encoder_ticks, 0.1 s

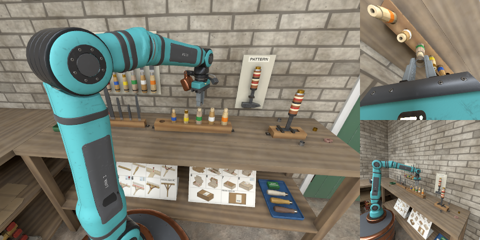R joints 53 0 101 0 79 -89, 416 -478 167, 0 0 -100, -59 81 0, 22. Camera -296 -140 507, 83 -26 -49, -31 -95 -1
2654,2049,3198,2046,2943,1031,22

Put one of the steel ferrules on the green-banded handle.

2654,2050,3215,2046,2925,1031,1
